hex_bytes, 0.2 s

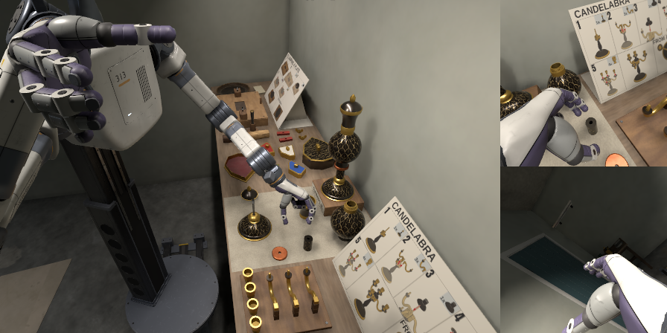R -105 82 259, 96 -2 -29, -29 0 -96, 96, tips 15 -12 123, 21 106 124, 4 106 125, -13 107 122, -28 104 102. L 115 758 682, 2 90 -43, -100 1 -3, 58, tips 15 -10 124, 24 -83 125, 6 -83 125, -10 -40 66, -22 -39 60. Base. Camera 884, -3 62 79, 100 5 0

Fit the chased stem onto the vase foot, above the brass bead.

8008008008008008000008008008008008008008008008008008008008008008007986DD8FF7FC8667E3663800800800800800800800800800800800800800800800800800800
